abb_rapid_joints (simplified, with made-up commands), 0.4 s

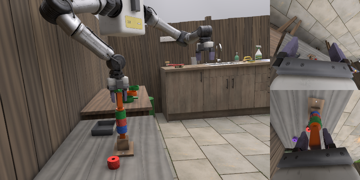R joints 29 80 -89 119 42 -48 99, 222 -416 984, 0 0 -100, 64 76 0, 45. L joints 45 41 -59 105 59 -95 115, 485 210 1126, 1 -3 -100, 88 -47 3, 94. Torso joints 620. Base. Camera 780 -1154 1188, -52 83 -18, 85 52 -7
T_ROB_R: MoveAbsJ [28.9,79.8,-89.2,119.0,41.8,-47.7,98.9], v10, fine, tool0;
T_ROB_R: g_MoveTo 45.4;
T_ROB_L: MoveAbsJ [45.4,40.9,-58.8,104.8,59.2,-94.5,114.8], v10, fine, tool0;
T_ROB_L: g_MoveTo 94.0;
Set_torso [620.2];
Set_base [0.0,0.0,0.0];

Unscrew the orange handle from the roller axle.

T_ROB_R: MoveAbsJ [28.9,79.8,-89.2,118.9,41.9,-47.7,98.6], v10, fine, tool0;
T_ROB_R: g_MoveTo 5.5;
